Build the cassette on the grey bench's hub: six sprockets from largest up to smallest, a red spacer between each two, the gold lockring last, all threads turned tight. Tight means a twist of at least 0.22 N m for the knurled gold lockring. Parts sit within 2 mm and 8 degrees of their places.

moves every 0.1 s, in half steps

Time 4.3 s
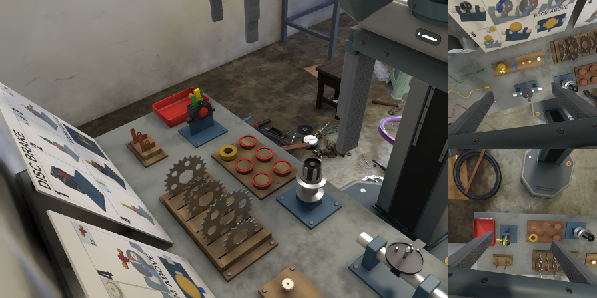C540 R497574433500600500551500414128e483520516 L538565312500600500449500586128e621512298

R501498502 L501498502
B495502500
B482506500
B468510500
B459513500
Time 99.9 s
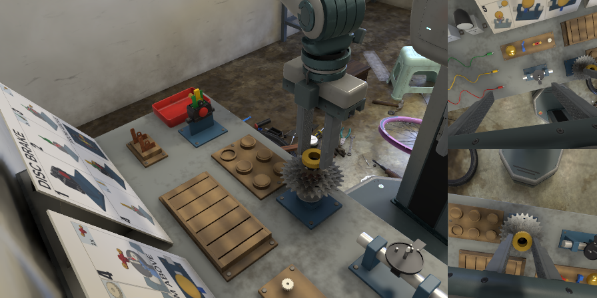C540 R531612372500600499560499420042e509530453 L564565308500600500449500586128e647514301

R500510504
R500510504
R499510503
R501508502
R503506501
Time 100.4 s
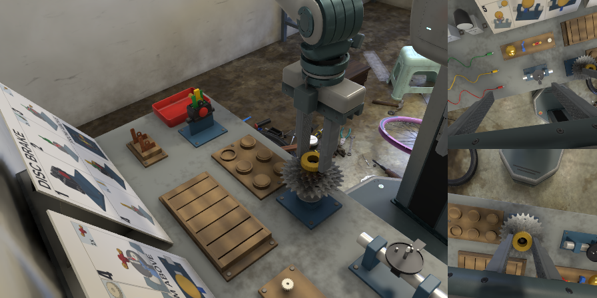C540 R531614372500600499560500420042e508531453 L564565308500600500449500586128e647514301

hold
hold
hold
R501504502499524498500
R503504501499554498500
R503504501499590498500
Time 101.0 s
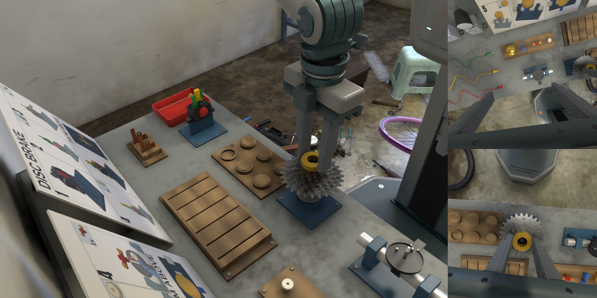C540 R531614372500600499550500413042e509531453 L564565308500600500449500586128e647514301

R503504501499616498500e510480494
R503504501499632498500
R503504501499638498500
R503504501499638498500e514474492
R503504501499638498500
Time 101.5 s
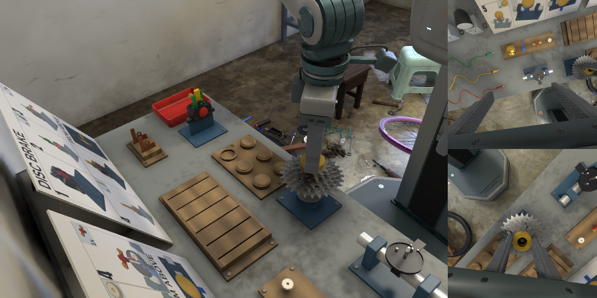C540 R531614372500600500461500408042e511525452 L564565308500600500449500586128e647514301

R503504501499640498500
R501504502499640498500e520468490
R501504502499640498500
R501504502500640500500
R501504502500640500500
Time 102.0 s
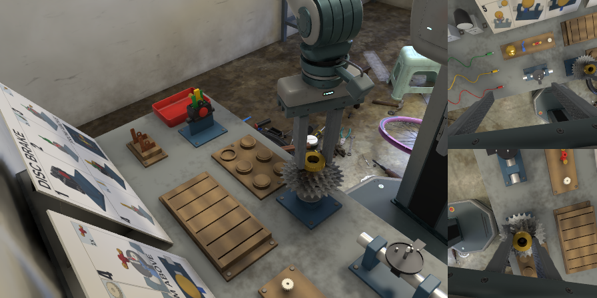C540 R531614372500600500401500487042e516517450 L564565308500600500449500586128e647514301

R501504502500640500500
R501504502500640500500e533462482
R501504502499640498500
R501504502499640498500
R501504502499640498500
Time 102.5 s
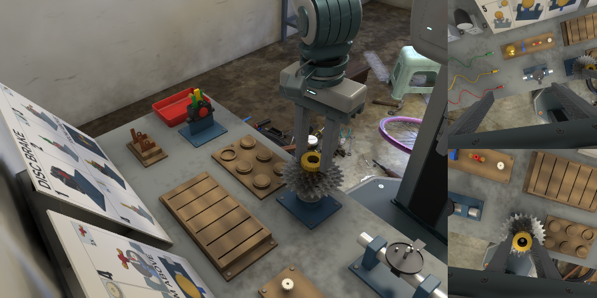C540 R531614372500600500438500578042e522508448 L564565308500600500449500586128e647514301

R501504502500640500500e545462474
R502504503500640500500
R502504503500640500500
R502502503500636500500
R502502503500620500500e531484481
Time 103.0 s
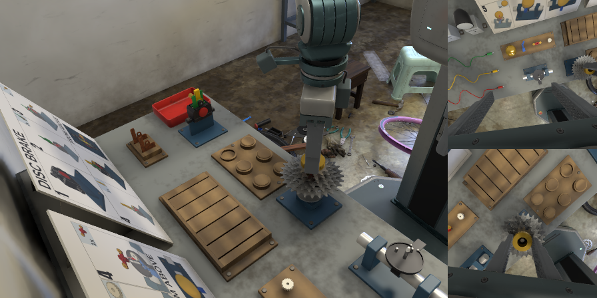C540 R531614372501600500535500594042e533499443 L564565308500600500449500586128e647514301

R502502503500600500500e505502492
R502502503500570500500
R501502502500546500512
R501502502500524500500
hold
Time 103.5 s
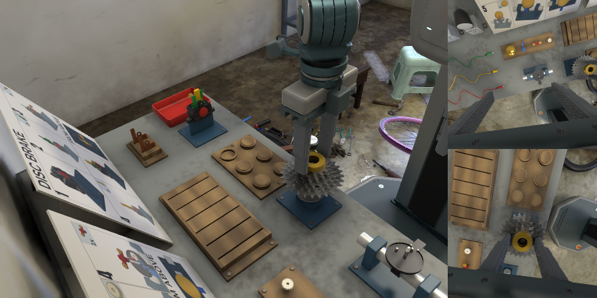C540 R531614372500600500576500565054e534498442 L564565308500600500449500586128e647514301

hold
R502498503
hold
hold
hold
R502498503500474500500e470526509
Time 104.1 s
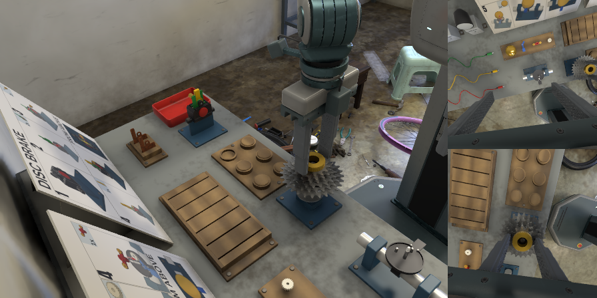C540 R531614372500600500577500563054e535497442 L564565308500600500449500586128e647514301

R502498503500446500500e451540519
R499498503500412500500
R499500503500388500500
R499500503500372500500
R501500502498366501500
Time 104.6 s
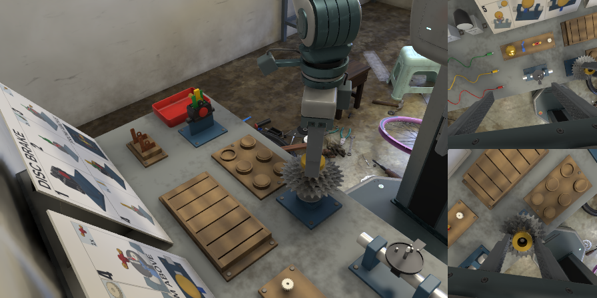C540 R531614372500600500515500599054e525506447 L564565308500600500449500586128e647514301

R501498502498364501500
R502498503498364501500
R502498503500364500500
R499498503500364500500
R499498503500364500500e475542506
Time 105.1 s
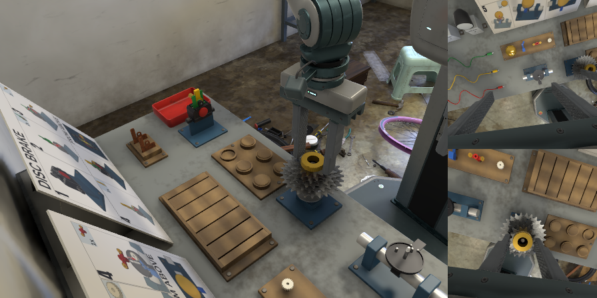C540 R531614372500600500424500564054e516516450 L564565308500600500449500586128e647514301

R499498503498364501500
R501498502498364501500
R502498503500364500500
R502500503500364500500
R499500503500364500500e486536500
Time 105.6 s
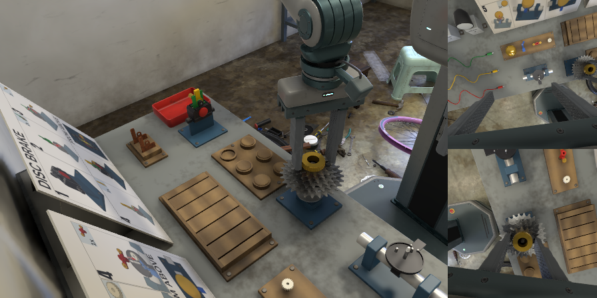C540 R531614372500600500405500469054e512524452 L564565308500600500449500586128e647514301

R499500503498364501500
R501498502498364501500
R502498503498364501500
R501498502501364502500
R501498502501364502500e492530498
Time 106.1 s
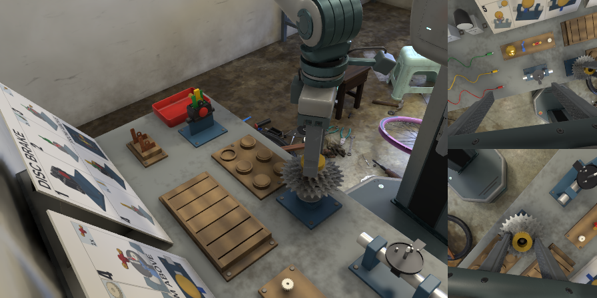C540 R531614372500600499467499406054e509531453 L564565308500600500449500586128e647514301

R501498502501364502500
R502498503500364500500
R500498504500364500500
R500500504498364501500e493528500
R499498503498368501500
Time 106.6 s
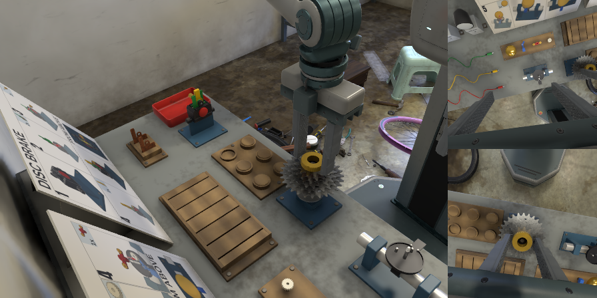C540 R531614372500600499570499429054e507536453 L564565308500600500449500586128e647514301

R501498502498384501500
R501498502501408502500
R501498502501442502500
hold
R502498503
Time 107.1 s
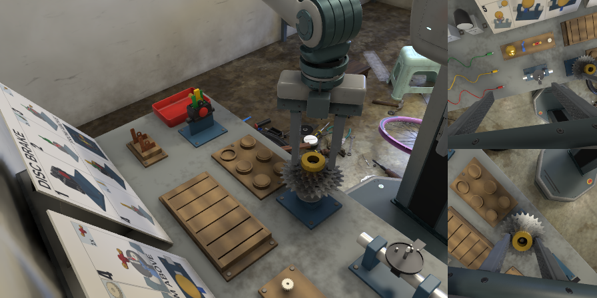C540 R531614371500600500597500474054e506539453 L564565308500600500449500586128e647514301

R502498503500500500479
hold
hold
hold
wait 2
R502498503499524498500
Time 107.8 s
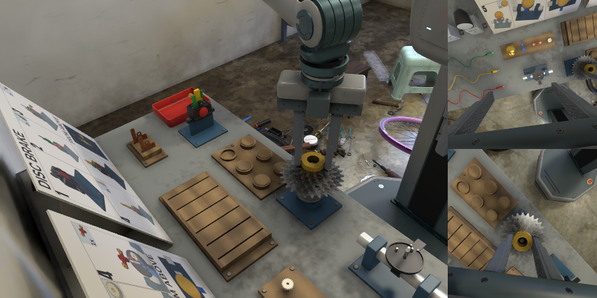C540 R531614372500600500596500474043e506539453 L564565308500600500449500586128e647514301

R502498503499552498500e503488498
R502498503499588498500
R502498503499612498500
R502498503499626498500
R502498503499632498500
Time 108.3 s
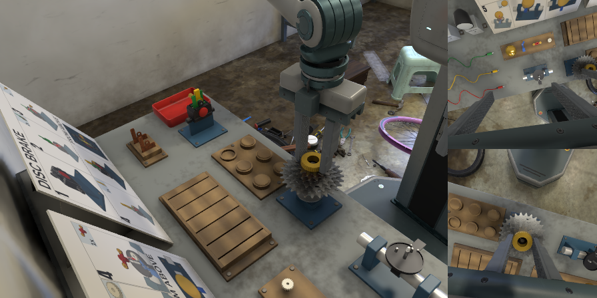C540 R531614372500600500563500422043e507536453 L564565308500600500449500586128e647514301

R502498503499632498500
R504498502499634498500e508478497
R504498502499634498500
R503498501499634498500
R503498501499632498500
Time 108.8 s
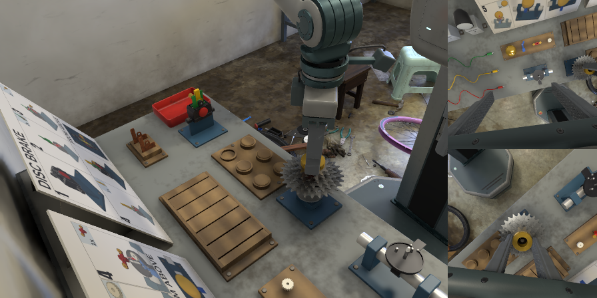C540 R531614372500600500469500405043e509530453 L564565308500600500449500586128e647514301

R503498501497632499500e511474495
R503498501497634499500
R503498501497634499500
R503498501497634499500e515470493
R503498501499632498500
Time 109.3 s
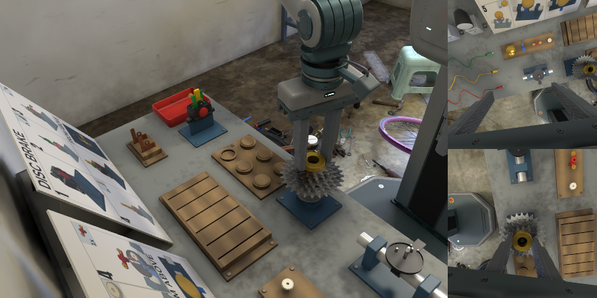C540 R531614372500600500403500474043e512524452 L564565308500600500449500586128e647514301

R503498501499632498500
R501498502500632500500
R501498502500634500500e523466488
R501498502499634498500
R501498502499634498500
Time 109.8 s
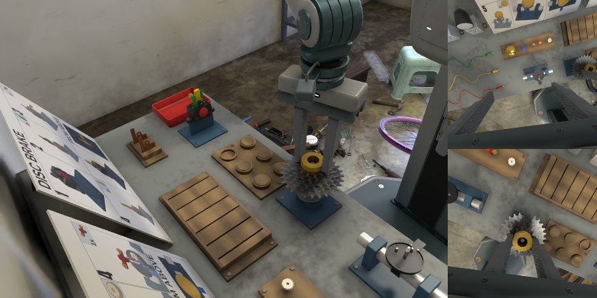C540 R531614372500600500426500567043e516516450 L564565308500600500449500586128e647514301

R501498502500634500500
R501498502500632500500
R501498502500632500500e536460482
R501498502500632500500
R501498502500630500500
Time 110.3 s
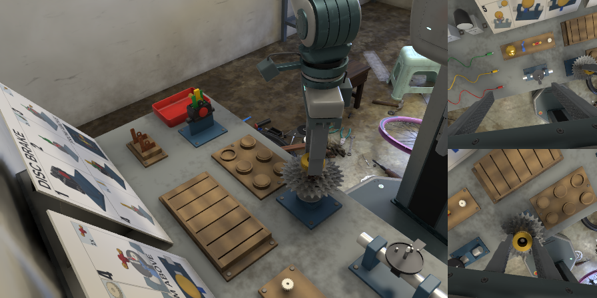C540 R531614372501600500515500599043e523507447 L564565308500600500449500586128e647514301

R501498502500616500500
R501498502500598500500
R501498502500568500500
R501498502500544500512
R501498502500522500500
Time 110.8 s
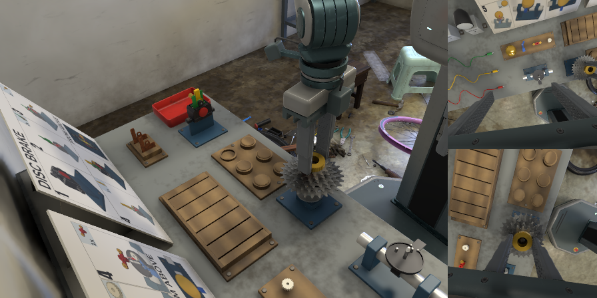C540 R531614372501600500573500568043e529501445 L564565308500600500449500586128e647514301

hold
hold
hold
hold
R500496504500474500500
R502498503500446500500
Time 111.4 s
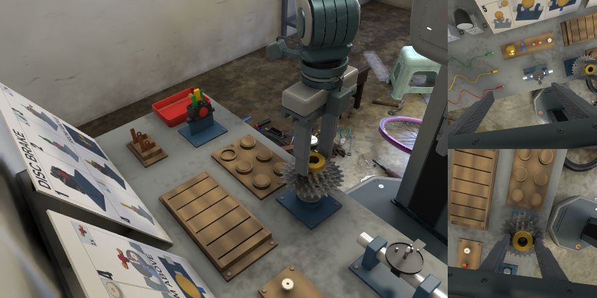C540 R531614372501600500574500567055e530501444 L564565308500600500449500586128e647514301

R500498504498410501500
R499498503498386501500
R500498504498370501500
R501498502500366500500
R501500502501364502500
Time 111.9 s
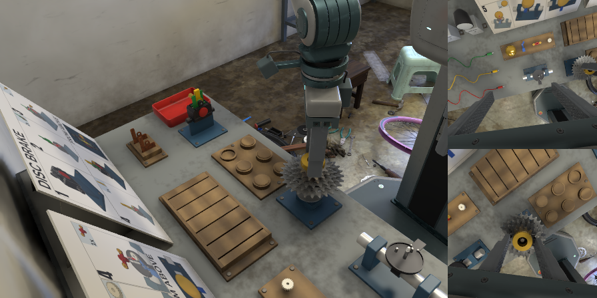C540 R531614372501600500502500600055e521509448 L564565308500600500449500586128e647514301

R501500502499364503500
R501498502498362501500e470544509
R500498504498362501500
R500498504500362500500
R500498504500364500500
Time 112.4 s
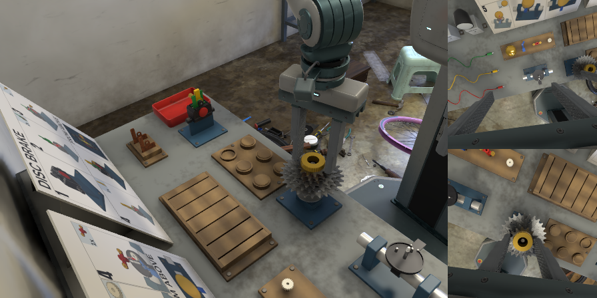C540 R531614372500600500415500553055e515518451 L564565308500600500449500586128e647514301

R499498503500364500500
R501498502500362500500e482538502
R501498502498362501500
R501498502498362501500
R501500502498364501500
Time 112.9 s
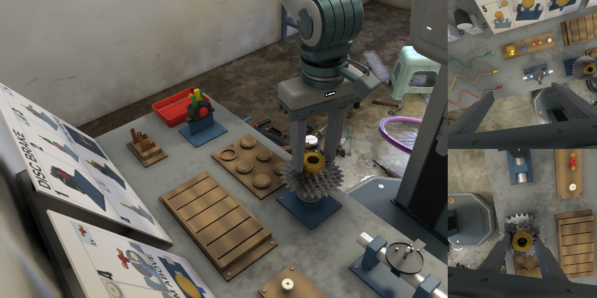C540 R531614372500600499411500455055e510526452 L564565308500600500449500586128e647514301

R499500503501364502500
R502498503501362502500e492530498
R501498502501362502500
R502498503500362500500
R501498502500364500500
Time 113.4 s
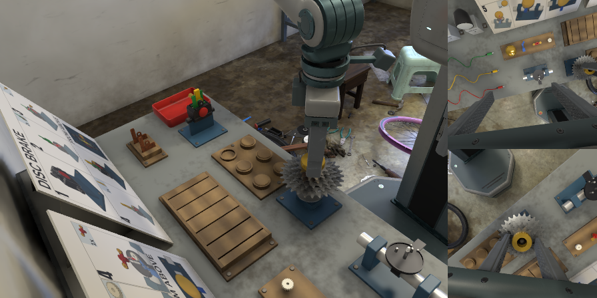C540 R531614371500600499492499400055e508532453 L564565308500600500449500586128e647514301

R500498504500364500500e493528500
R499498503498362501500
R500498504498362501500
R502498503499366503500
R502500503501384502500e499518494
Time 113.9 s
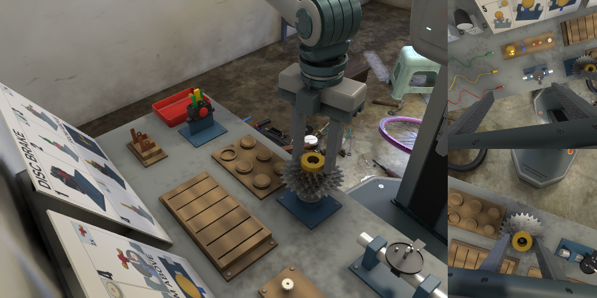C540 R531614372501600499581499441055e506538454 L564565308500600500449500586128e647514301

R501500502501406502500
R501498502500442500500
R501498502500472500500
hold
R500498504500498500479
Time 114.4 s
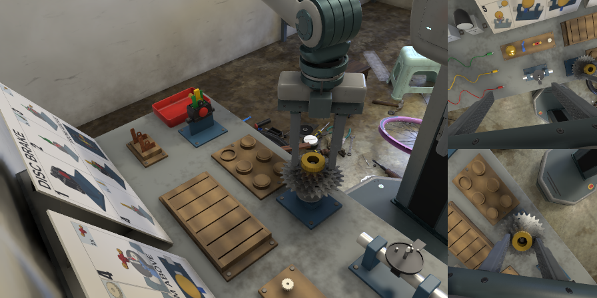C540 R531614372500600499598499481055e506539453 L564565308500600500449500586128e647514301

R502498503
hold
hold
hold
hold
R502498503500526500500
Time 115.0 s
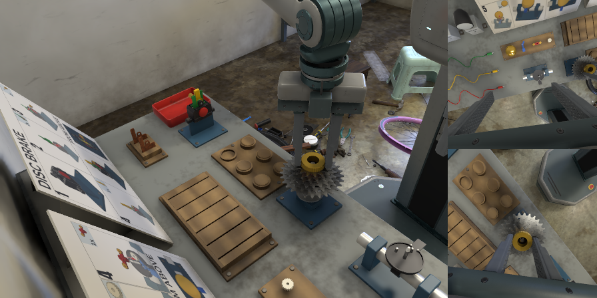C540 R531614372500600500598500481043e506539453 L564565308500600500449500586128e647514301

R502498503500554500500
R502498503499590498500
R502498503499612498500e505484497
R502498503499628498500
R502498503499634498500
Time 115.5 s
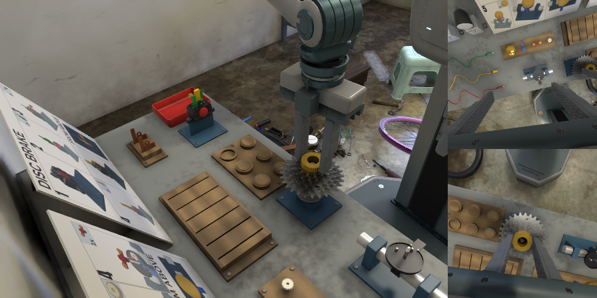C540 R531614372500600499560500420043e507536453 L564565308500600500449500586128e647514301

R502498503499636498500
R504498502499636498500e508478495
R504498502499636498500
R504498502499636498500
R503498501499636498500
